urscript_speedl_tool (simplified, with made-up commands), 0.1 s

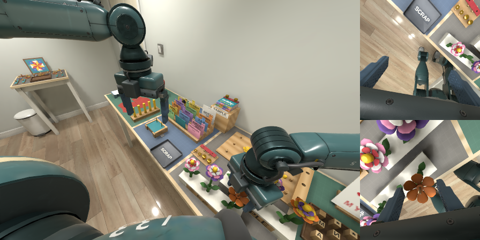R 171 383 140, 1 100 -1, 29 -1 -96, 60. L -99 210 293, 0 100 0, 94 0 -34, 110. Base. Camera 551, 0 62 79, 100 0 0

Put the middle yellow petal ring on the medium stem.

right: speedl(in_tool([0.003, -0.009, -0.058, 0.00, 0.00, 0.00]), a=5)
right: rq_move(116)
left: speedl(in_tool([0.000, 0.000, 0.000, 0.00, 0.00, 0.00]), a=5)
left: rq_move(0)
set_base([0.000, 0.000, 0.00])
